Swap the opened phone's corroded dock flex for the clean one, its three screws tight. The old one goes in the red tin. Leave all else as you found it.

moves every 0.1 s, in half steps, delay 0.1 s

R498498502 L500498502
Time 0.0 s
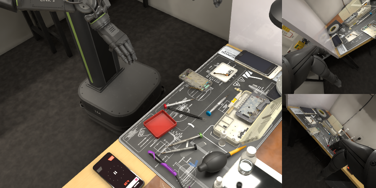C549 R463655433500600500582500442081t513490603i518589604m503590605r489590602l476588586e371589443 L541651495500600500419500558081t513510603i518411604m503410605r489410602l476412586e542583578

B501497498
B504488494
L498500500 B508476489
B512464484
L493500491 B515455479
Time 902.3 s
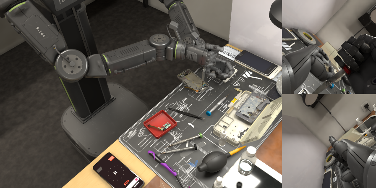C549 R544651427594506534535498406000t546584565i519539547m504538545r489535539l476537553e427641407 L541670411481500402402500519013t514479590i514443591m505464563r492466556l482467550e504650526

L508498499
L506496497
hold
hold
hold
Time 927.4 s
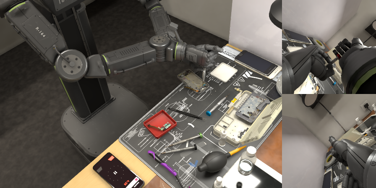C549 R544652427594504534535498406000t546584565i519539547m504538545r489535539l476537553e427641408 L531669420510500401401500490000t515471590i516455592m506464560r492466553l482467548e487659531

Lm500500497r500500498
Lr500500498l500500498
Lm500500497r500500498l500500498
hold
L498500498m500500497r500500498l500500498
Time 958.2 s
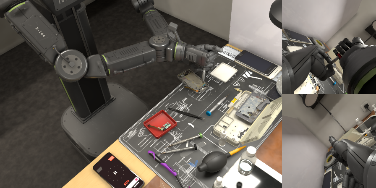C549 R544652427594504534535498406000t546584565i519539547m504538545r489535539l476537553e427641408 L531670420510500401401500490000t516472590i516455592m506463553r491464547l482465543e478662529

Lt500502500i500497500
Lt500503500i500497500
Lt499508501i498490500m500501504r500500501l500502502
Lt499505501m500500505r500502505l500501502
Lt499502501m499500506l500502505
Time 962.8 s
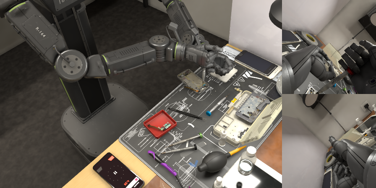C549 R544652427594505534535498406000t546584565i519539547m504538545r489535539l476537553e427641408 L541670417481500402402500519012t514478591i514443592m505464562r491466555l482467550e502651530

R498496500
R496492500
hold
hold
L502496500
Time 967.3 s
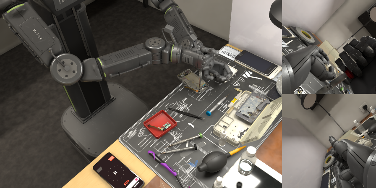C549 R541652424594504534535498406000t546584565i519539547m504538545r489535539l476537553e423642405 L539670408481500402402500519012t514478591i514443592m505464562r491466555l482467550e499654523

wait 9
R496498500
R494496503
hold
R494496505
R496498502
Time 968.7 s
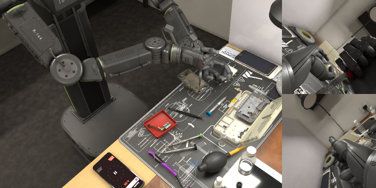C549 R541651424594504534535498406000t546584565i519539547m504538545r489535539l476537553e423642405 L539670408481500402402500519012t514478591i514443592m505464562r491466555l482467550e499654523

hold
hold
hold
R498500500
hold
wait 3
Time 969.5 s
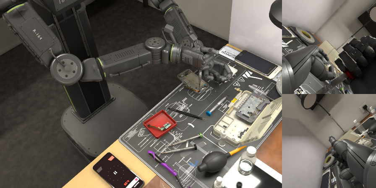C549 R541652424594504534535498406000t546584565i519539547m504538545r489535539l476537553e423642405 L539670408481500402402500519012t514478591i514443592m505464562r491466555l482467550e499654523

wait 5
R496500500
Re502494496
hold
hold
R498500498
hold
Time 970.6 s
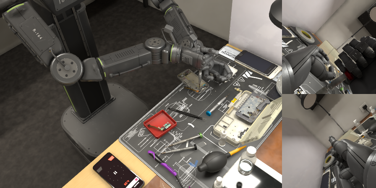C549 R541652424594504534535498406000t546584565i519539547m504538545r489535539l476537553e423642405 L539670408481500402402500519012t514478591i514443592m505464562r491466555l482467550e499654523

R498498498
R498498498
R500498498
R500498496
hold
hold
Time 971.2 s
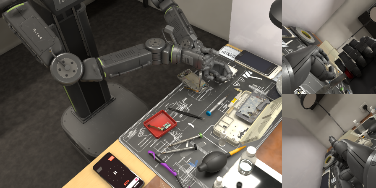C549 R541652424594504535535498406000t546584565i519539547m504538545r489535539l476537553e424642405 L539670408481500402402500519012t514478591i514443592m505464562r491466555l482467550e499654523

hold
hold
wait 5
R496498502
R496498504
hold
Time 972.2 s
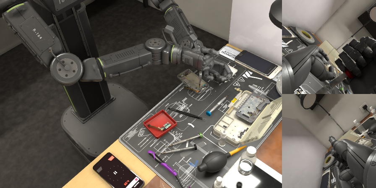C549 R541652424594504534535498406000t546584565i519539547m504538545r489535539l476537553e424642405 L539670408481500402402500519012t514478591i514443592m505464562r491466555l482467550e499654523

R496498504
hold
hold
L498496500
R498494500 L498494500
R498490500
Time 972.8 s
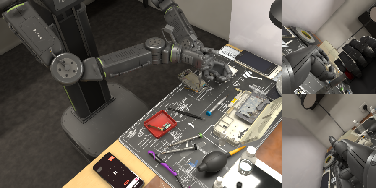C549 R541652424594504534535498406000t546584565i519539547m504538545r489535539l476537553e424642405 L539670408481500402402500519012t514478591i514443592m505464562r491466555l482467550e499654523

R498486498 L498494500
L498494500
hold
R496496500
hold
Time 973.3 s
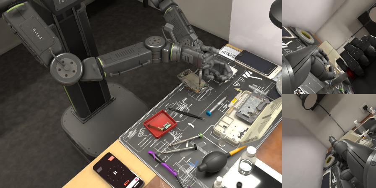C549 R541650424594504534535498406000t546584565i519539547m504538545r489535539l476537553e424641404 L539669408481500402402500519012t514478591i514443592m505464562r491466555l482467550e498654523

hold
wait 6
R507492493 L507502493
R520486484 L518504484
R535488472 L533508474
R543494467 L541508469
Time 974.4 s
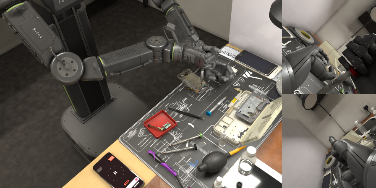C549 R543649423594504535535497406000t546584565i519539547m504538545r489535539l476537553e425641404 L541670407481500402402500519012t514478591i514443592m505464562r491466555l482467550e500653521

R537504470 L539506471
R528510479 L530500478
R515512486 L517498488
R505512493 L507496493
R500508496
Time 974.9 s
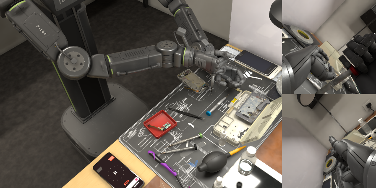C549 R550651418594504535535498406000t546584565i519539547m504538545r489535539l476537553e430638407 L548671402481500402402500519012t514478591i514443592m505464562r491466555l482467550e507649514

L498498498
hold
hold
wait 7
R498500500
R498502500
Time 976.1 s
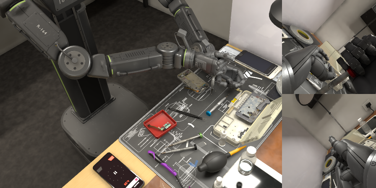C549 R550652417594504534535498406000t546584565i519539547m504538545r489535539l476537553e430638408 L548671401481500402402500519012t514478591i514443592m505464562r491466555l482467550e507648513

R498504500e506494497
Re507490493
R496500500
hold
hold
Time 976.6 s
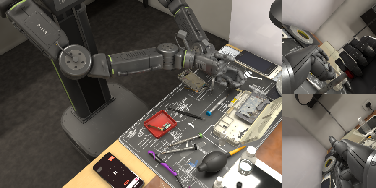C549 R550653417594504534535498406000t546584565i519539547m504538545r489535539l476537553e431637407 L548671401481500402402500519012t514478591i514443592m505464562r491466555l482467550e507649513

hold
hold
hold
hold
hold
hold
R498500500
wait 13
R496496498
hold
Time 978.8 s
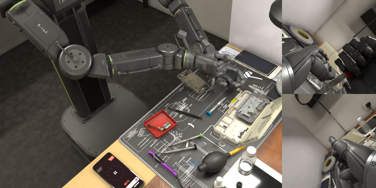C549 R550653417594504534535498406000t546584565i519539547m504538545r489535539l476537553e431637407 L548671401481500402402500519012t514478591i514443592m505464562r491466555l482467550e507649513

hold
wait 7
R498496500
R498492500
R498488500 L498494500
R496484500 L498490500
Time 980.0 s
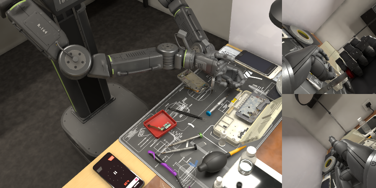C549 R550652417594504534535498406000t546584565i519539547m504538545r489535539l476537553e431637407 L548671401481500402402500519012t514478591i514443592m505464562r491466555l482467550e507649513

R496484500 L496486500
R496486500 L496486500
hold
R498494500
hold
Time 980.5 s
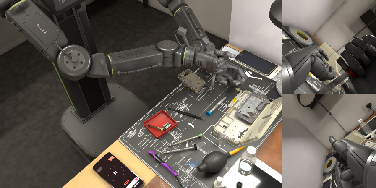C549 R550650417594504534535498406000t546584565i519539547m504538545r489535539l476537553e431636406 L549669401481500402402500519012t514478591i514443592m505464562r491466555l482467550e507649514

hold
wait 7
R483494506 L483498508
R465490514498500498500 L467500514
R446490522 L448502522
R436492525 L436502525e455528533
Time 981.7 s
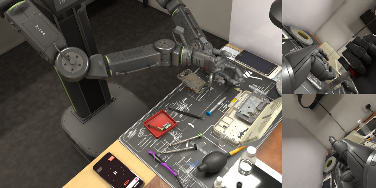C549 R547649419594504534534497406000t546584565i519539547m504538545r489535539l476537553e429637405 L546669403481500402402500519012t514478591i514443592m505464562r491466555l482467550e505651516

R442498525 L440502523e457526531
R454502519 L452500520e464520522
R469506514 L467498512
R479506508 L479498508
R487504506 L487498506
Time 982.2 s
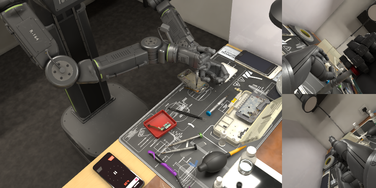C549 R537649423594504534534497406000t546584565i519539547m504538545r489535539l476537553e421641401 L536670407481500402402500519012t514478591i514443592m505464562r491466555l482467550e496656522

hold
hold
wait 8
R498500500
R496502502
R496504502
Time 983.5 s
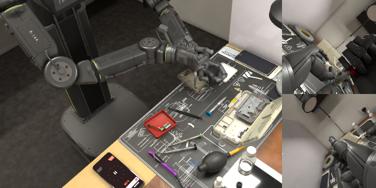C549 R536650423594504534535496406000t546584565i519539547m504538545r489535539l476537553e420642401 L535670407481500402402500519012t514478591i514443592m505464562r491466555l482467550e494657523

hold
hold
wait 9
R498500500
hold
hold
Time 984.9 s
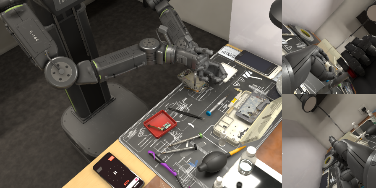C549 R536651423594504534535496406000t546584565i519539547m504538545r489535539l476537553e420642402 L535670407481500402402500519012t514478591i514443592m505464562r491466555l482467550e494657523

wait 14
R498500502
hold
hold
hold
hold
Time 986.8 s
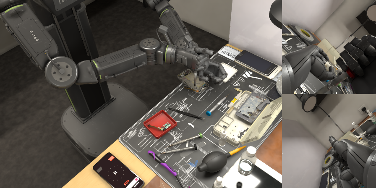C549 R536651424594504534535496406000t546584565i519539547m504538545r489535539l476537553e420642402 L535670407481500402402500519012t514478591i514443592m505464562r491466555l482467550e494657523

hold
hold
hold
hold
R496498498
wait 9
R496498500
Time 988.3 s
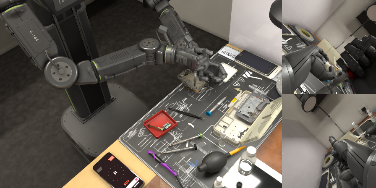C549 R536651423594504534535496406000t546584565i519539547m504538545r489535539l476537553e420642402 L535670407481500402402500519012t514478591i514443592m505464562r491466555l482467550e494657523

Re504494496
hold
hold
hold
hold
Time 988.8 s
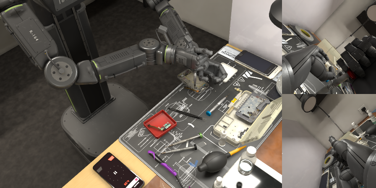C549 R536651423594504534535497406000t546584565i519539547m504538545r489535539l476537553e420641401 L535670407481500402402500519012t514478591i514443592m505464562r491466555l482467550e494657523

hold
hold
hold
hold
R498496500
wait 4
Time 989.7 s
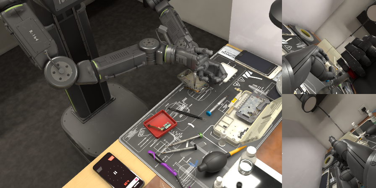C549 R536651423594504534535496406000t546584565i519539547m504538545r489535539l476537553e420641401 L535670407481500402402500519012t514478591i514443592m505464562r491466555l482467550e494657523

hold
hold
hold
R500498500
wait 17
R496502504500498502500
hold
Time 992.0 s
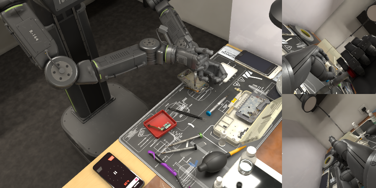C549 R536651423594504534535496406000t546584565i519539547m504538545r489535539l476537553e420641401 L535670407481500402402500519012t514478591i514443592m505464562r491466555l482467550e494657523

hold
R498498500500500500500
hold
hold
hold
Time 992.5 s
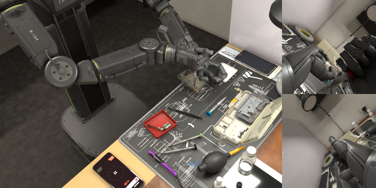C549 R536651424594505535535497406000t546584565i519539547m504538545r489535539l476537553e420641401 L535670407481500402402500519012t514478591i514443592m505464562r491466555l482467550e494657523

hold
R498492500
R498486500
R498486500
hold
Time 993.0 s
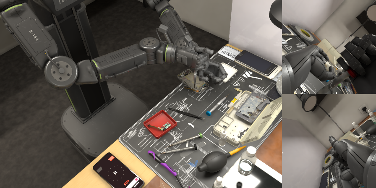C549 R536650424594505535535497406000t546584565i519539547m504538545r489535539l476537553e420641401 L535670407481500402402500519012t514478591i514443592m505464562r491466555l482467550e494657523

hold
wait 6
R498502500
R498506500
R498506500
R498504500
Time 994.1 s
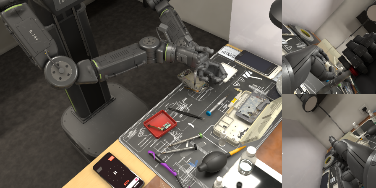C549 R536650424594505535535497406000t546584565i519539547m504538545r489535539l476537553e420641401 L535670407481500402402500519012t514478591i514443592m505464562r491466555l482467550e494657523

R498502500
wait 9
R498500498
hold
hold
hold
